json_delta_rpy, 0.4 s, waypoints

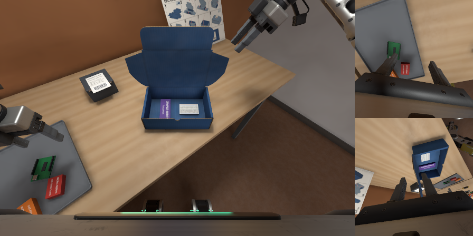R 561 -194 254, 0 50 -87, -100 0 0, 40. L 277 374 136, 9 2 -100, 20 -98 0, 80. Base. Head 0 55. Camera 112 0 476, 57 0 -82, 0 -100 0

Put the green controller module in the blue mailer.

{"right": {"position": {"x": 0.1, "y": -0.4, "z": -0.3}, "rotation": {"roll": -0.1, "pitch": 0.0, "yaw": 0.0}}, "left": {"position": {"x": -47.0, "y": 68.0, "z": -49.0}, "rotation": {"roll": 0.3, "pitch": 0.2, "yaw": 2.3}}, "head": {"pan": 0.0, "tilt": -0.1}}
